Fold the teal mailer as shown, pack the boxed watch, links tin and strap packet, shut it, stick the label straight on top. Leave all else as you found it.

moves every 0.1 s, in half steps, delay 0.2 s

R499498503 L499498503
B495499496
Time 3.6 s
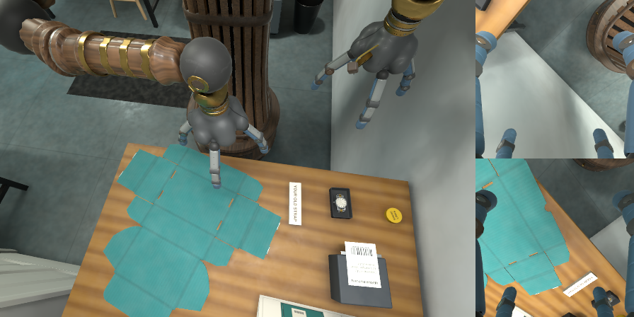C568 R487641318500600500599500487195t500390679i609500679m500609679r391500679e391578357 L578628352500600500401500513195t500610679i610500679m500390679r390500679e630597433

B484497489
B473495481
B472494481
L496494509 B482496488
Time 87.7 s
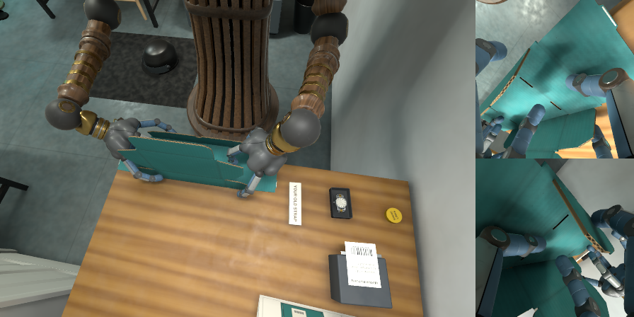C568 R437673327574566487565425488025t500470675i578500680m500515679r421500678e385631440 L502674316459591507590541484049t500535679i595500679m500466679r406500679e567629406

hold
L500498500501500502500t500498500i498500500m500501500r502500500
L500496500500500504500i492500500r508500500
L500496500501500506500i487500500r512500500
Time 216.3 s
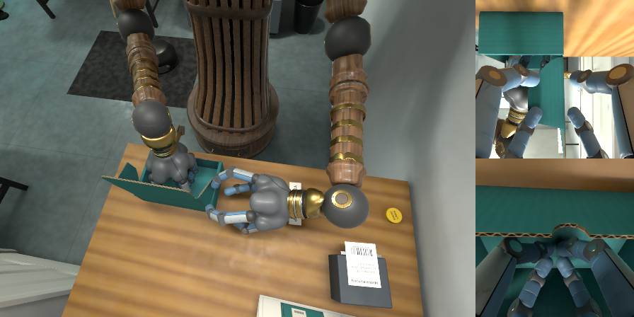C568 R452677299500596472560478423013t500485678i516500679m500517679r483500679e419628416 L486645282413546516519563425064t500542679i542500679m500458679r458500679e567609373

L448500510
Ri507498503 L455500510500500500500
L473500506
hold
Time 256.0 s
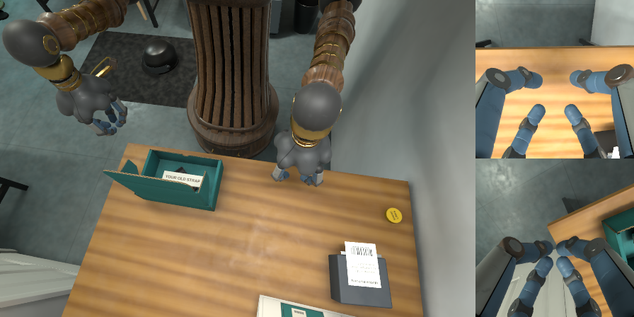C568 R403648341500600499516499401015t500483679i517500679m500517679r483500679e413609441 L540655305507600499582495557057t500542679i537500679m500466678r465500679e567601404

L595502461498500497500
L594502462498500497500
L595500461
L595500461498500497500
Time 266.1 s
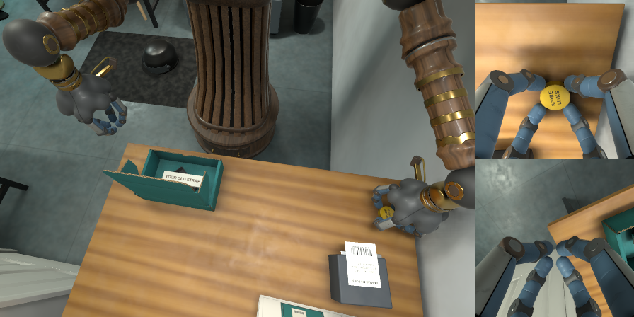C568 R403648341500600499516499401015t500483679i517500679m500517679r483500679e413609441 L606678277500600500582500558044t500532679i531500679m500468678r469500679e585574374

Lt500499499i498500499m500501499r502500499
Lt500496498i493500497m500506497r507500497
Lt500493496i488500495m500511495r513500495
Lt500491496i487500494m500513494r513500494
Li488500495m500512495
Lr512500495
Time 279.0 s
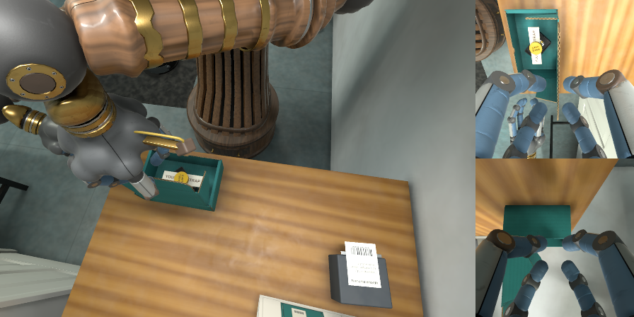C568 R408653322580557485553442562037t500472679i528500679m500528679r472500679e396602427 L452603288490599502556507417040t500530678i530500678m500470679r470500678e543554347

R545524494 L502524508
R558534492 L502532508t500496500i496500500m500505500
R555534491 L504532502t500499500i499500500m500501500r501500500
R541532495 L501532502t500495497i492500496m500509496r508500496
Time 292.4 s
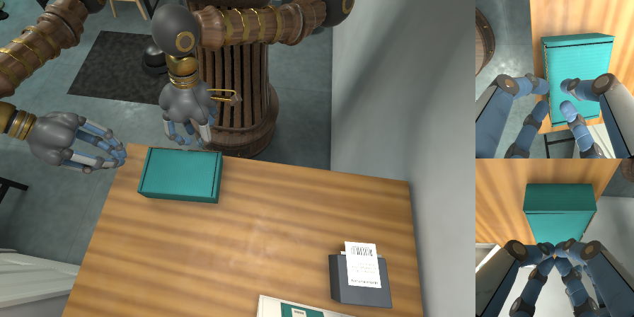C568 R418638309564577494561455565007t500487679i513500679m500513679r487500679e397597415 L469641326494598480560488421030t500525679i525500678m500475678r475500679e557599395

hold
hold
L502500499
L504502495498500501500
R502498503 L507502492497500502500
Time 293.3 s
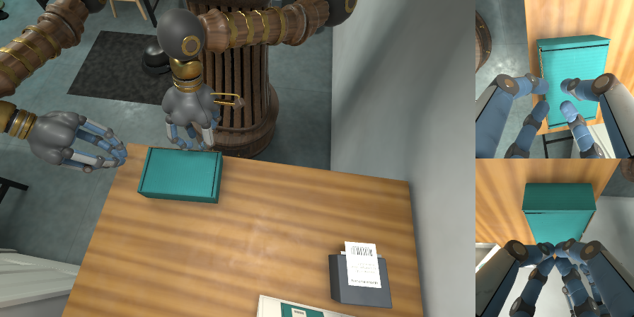C568 R419638309564577494561455565007t500487679i513500679m500514679r487500679e397597415 L470642322492597478560487421030t500525679i525500678m500475679r475500679e559599395

L527512459490500506500e524496505
L532512456488500507500e525496507
L536512451489498509500e528498509
L542514448487498510500e529498511
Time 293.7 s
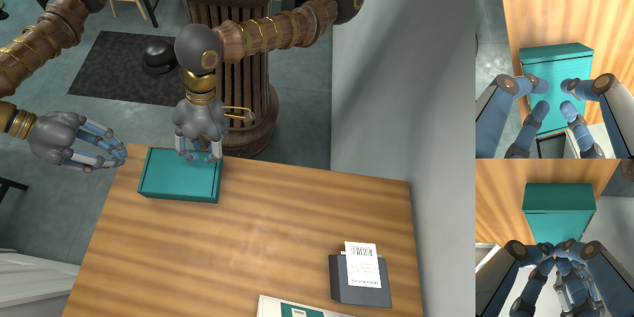C568 R419638309564577494561455565007t500487679i513500679m500514679r487500679e397597415 L475645314488595472561485422030t500525679i525500678m500475679r475500679e563598396

L547512445484498509500e532496511
L555512443483498507500e534496515
L560514444482498508500e533498518
L565512444481498507500e535498521
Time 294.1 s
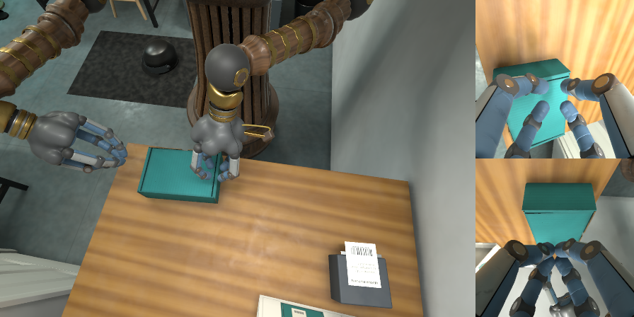C568 R419638309564577494561455565007t500487679i513500679m500514679r487500679e397597415 L484648301482591463563482425030t500525679i525500678m500475679r475500679e570598399

L570510445480498505500e534496522
L577508446480498505500e535496524
L582508450478498506500e534496527
L587508454477498504500
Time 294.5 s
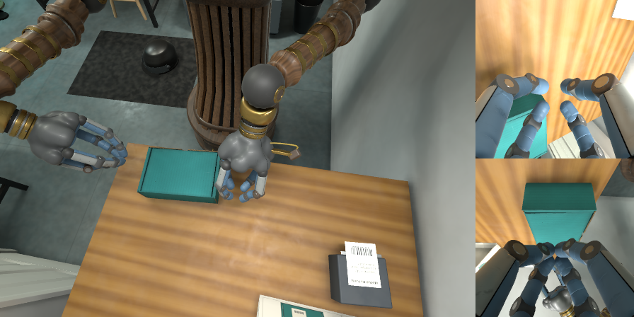C568 R419638309564577494561455565007t500487679i513500679m500514679r487500679e397597415 L499650288479584450565474429030t500525679i525500678m500475679r475500679e578597404

L590506459478498501500
L593504465478496501500
L593502469478496501500
L593502476478496499500
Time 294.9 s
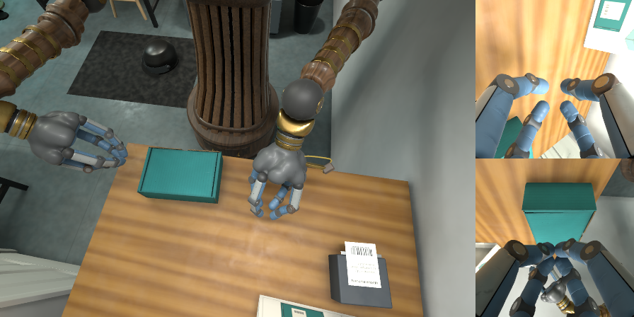C568 R419638309564577494561455565007t500487679i513500679m500514679r487500679e397597415 L518652277477574437567464435030t500525679i525500678m500475679r475500679e585597411

L593500481478496499500e522500534
L590500487478496499500e518500536
L588500493480496498500e519498533
L584498497481498495500e515498530
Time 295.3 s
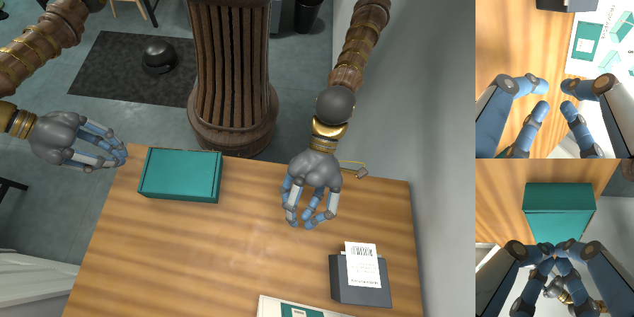C568 R419638309564577494561455565007t500487679i513500679m500514679r487500679e397597415 L539652271480563425569454443030t500525679i525500678m500475679r475500679e592596419

L580498502484496496500
L573496506484496496500
L567496508485496495500
L561498509486496496500e504500523
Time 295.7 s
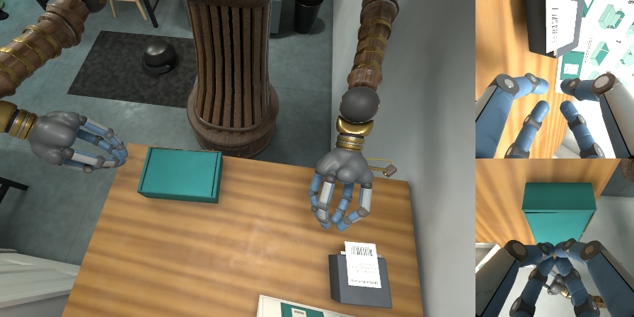C568 R419638309564577494561455565007t500487679i513500679m500514679r487500679e397597415 L557652270483553417568445452030t500525679i525500678m500475679r475500679e596596427

L554496510488498495500e503502521
L544496512491498496500
L537496511492498498500
L530496508492498498500
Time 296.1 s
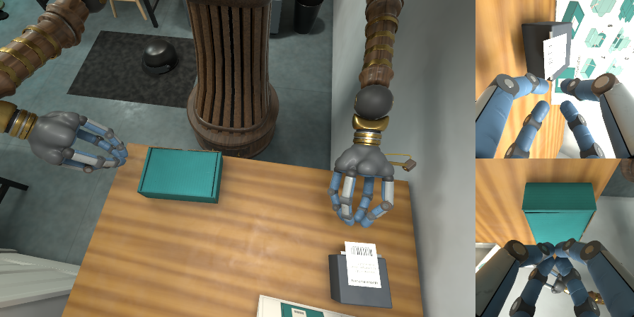C568 R419638309564577494561455565007t500487679i513500679m500514679r487500679e397597415 L570651272486545412567438458030t500525679i525500678m500475679r475500679e598595433

L521496509
L510498506497498499500
L504496502
L499498503499500498500
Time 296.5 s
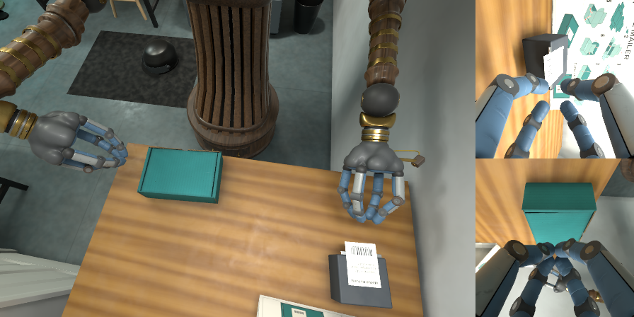C568 R419638309564577494561455565007t500487679i513500679m500514679r487500679e397597415 L577651273488541410567436462030t500525679i525500678m500475679r475500679e600595437

hold
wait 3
L497496502
L495494503
L496494505
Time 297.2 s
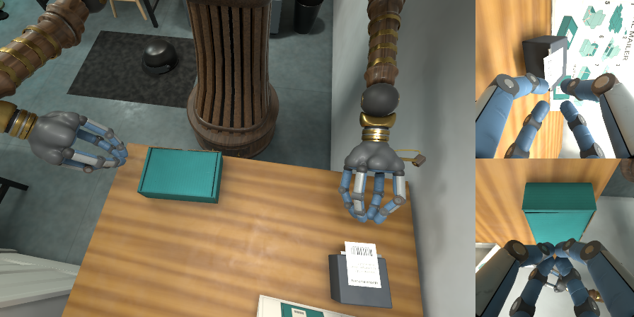C568 R419638309564577494561455565007t500487679i513500679m500514679r487500679e397597415 L577651273489541409567435463030t500525679i525500678m500475679r475500679e599595437

hold
hold
hold
L495516484
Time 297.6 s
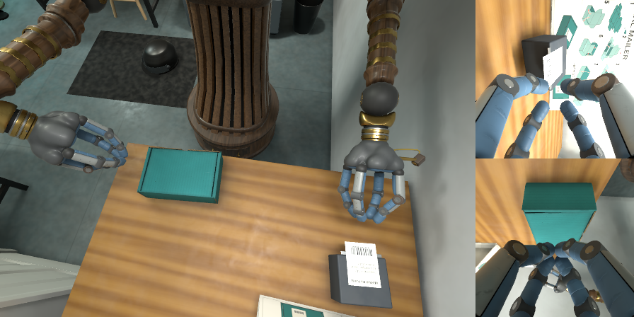C568 R419638309564577494561455565007t500487679i513500679m500514679r487500679e397597415 L577651273489541409567435463030t500525679i525500678m500475679r475500679e599595437

L494534466
L491546457
L491546457500498500500
L490534459
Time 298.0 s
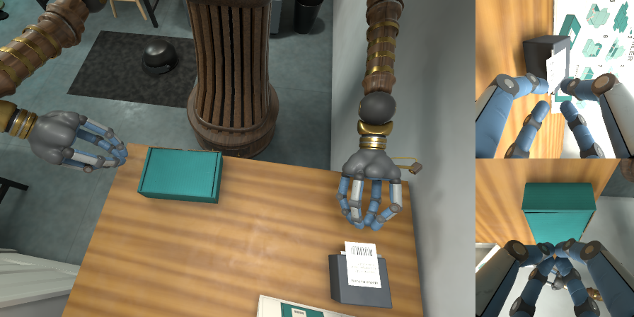C568 R419638309564577493561455565007t500487679i513500679m500514679r487500679e397597415 L576656268488541409566435463030t500525679i525500678m500475679r475500679e598595432

L493518465
L495506468
L494502473
L496498486
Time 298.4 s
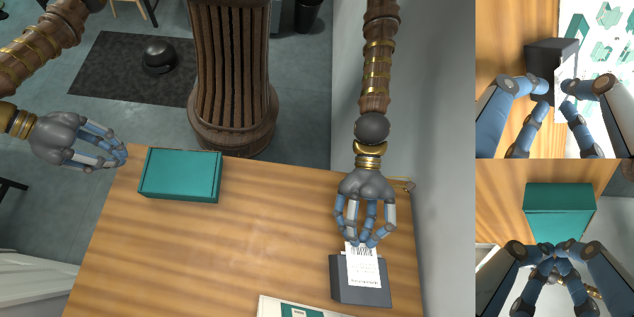C568 R419638309564577494561455565007t500487679i513500679m500514679r487500679e397597415 L575663259489541409567436463030t500525679i525500678m500475679r475500679e593596421

hold
hold
L497496502
Lt500497500i498500500m500502500r502500500
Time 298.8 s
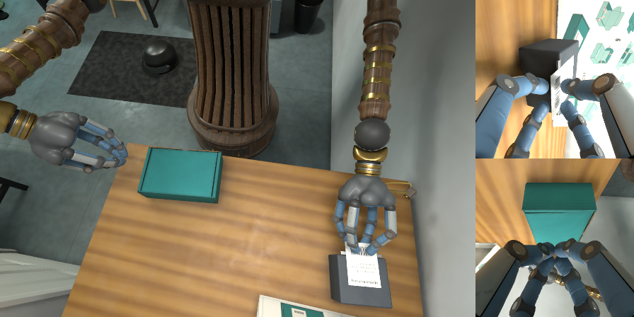C568 R419638309564577494561455565007t500487679i513500679m500514679r487500679e397597415 L575663256489541409567436463030t500525679i525500678m500475679r475500679e592595416

Lt500494500i496500500m500504500r505500500
L499498503m500505500
Lt500494500i496500500m500505500r505500500
Lt500494500i496500500m500505500r505500500
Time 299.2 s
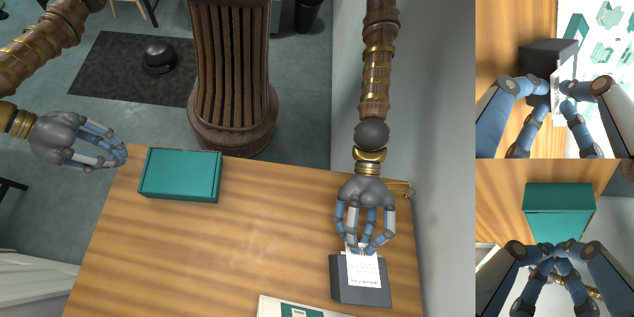C568 R419638309564577494561455565007t500487679i513500679m500514679r487500679e397597415 L574663256489541409567436463024t500521679i523500679m500477679r477500679e592595416

Lt500494500i496500500m500505500r505500500
Lt500494500i495500500m500505500r505500500
Lt500498500i495500500m500505500r506500500
Lt500500499i495500500m500505500r506500500
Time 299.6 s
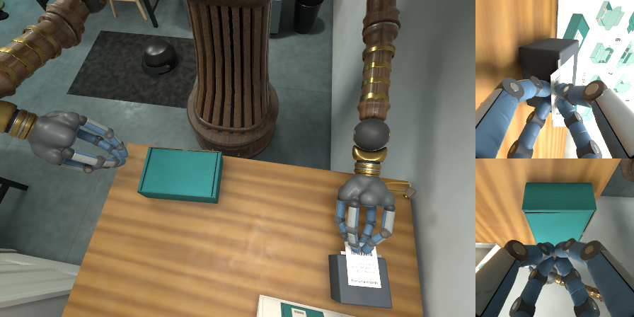C568 R419638309564577494561455565007t500487679i513500679m500514679r487500679e397597415 L574663256489541409567436463012t500514679i519500679m500483679r483500679e592595416

Li495500500m500506500r506500500
Li494500500m500501499r501500499
Lt500496499i496500498m500505497r506499497
Lt500493497i492500494m500509494r510499493
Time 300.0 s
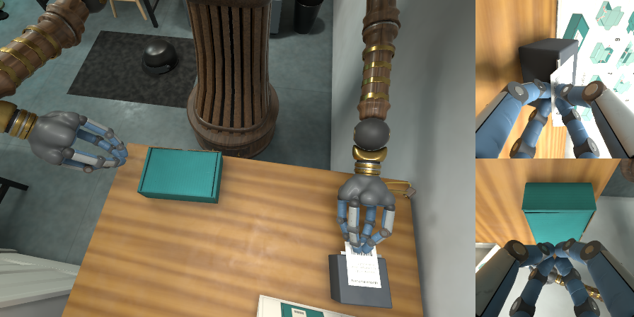C568 R419638309564577494561455565007t500487679i513500679m500514679r487500679e397597415 L574663256489541409567436463008t500514679i515500680m500487680r487501681e592595417

Lt500490495i489500492m500513492r515499491
Lm499512493
Lm499510494r513499493
hold
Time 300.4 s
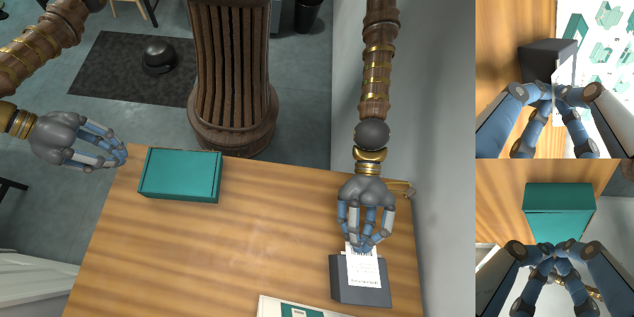C568 R419638309564577494561455565007t500487679i513500679m500514679r487500679e397597415 L574663256489540409567435463003t500512678i512500678m501489678r488501679e592595416

hold
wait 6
L499500505
L500494516i491499495m499509495r512498493
L502488527
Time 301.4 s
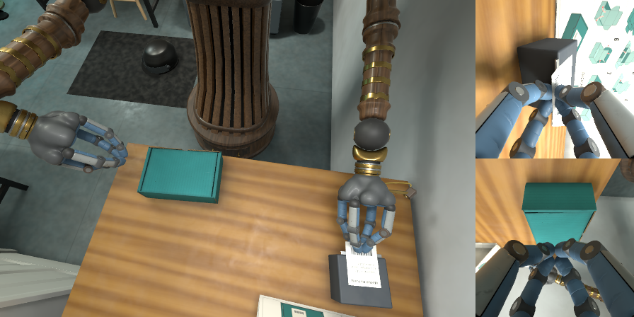C568 R419638309564577494561455565007t500487679i513500679m500514679r487500679e397597415 L574663256489540409567435463003t500512678i512500678m501489678r488501679e592595416

L503480537
L504468539
R498498504 L504462535r512500493e512500537
L503458533
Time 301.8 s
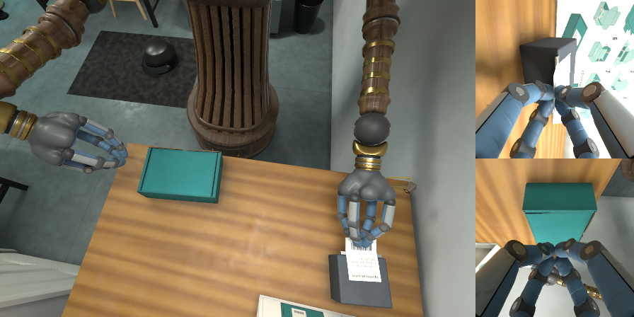C568 R419638309564577494561455565007t500487679i513500679m500514679r487500679e397597415 L575661260489541409567435463002t500511678i512500678m500489678r489500679e593596422

L501450534
L502442531
L502438524
L502440515
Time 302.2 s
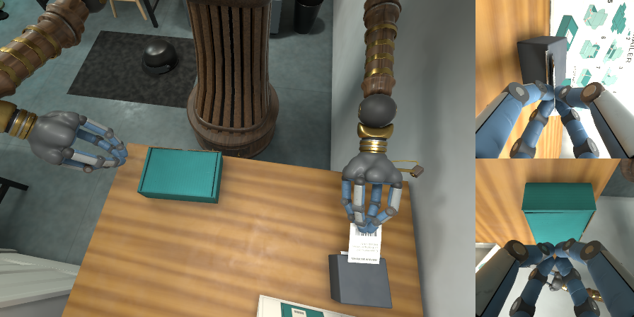C568 R419638309564577494561455565007t500487679i513500679m500514679r487500679e397597415 L576652267490541409567435463002t500511678i512500678m500489678r489500678e596596432

L500462507
Lt500495497i493499496m499507496r510500494
Lt500496498i495500497m500506497r508500495
hold
